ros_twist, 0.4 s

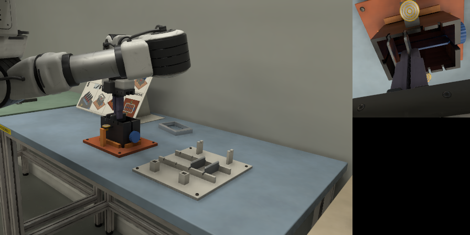R 619 35 98, 0 0 -100, -9 -100 0, 2. Base. Camera -67 -678 346, 79 56 -25, 58 -81 4

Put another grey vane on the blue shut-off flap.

twist: {linear: {x: -0.001, y: 0.001, z: 0.000}, angular: {x: 0.00, y: 0.00, z: 0.00}}
gripper: {position: 0.013}
cmd_vel: {linear: {x: 0.000, y: 0.000}, angular: {z: 0.000}}
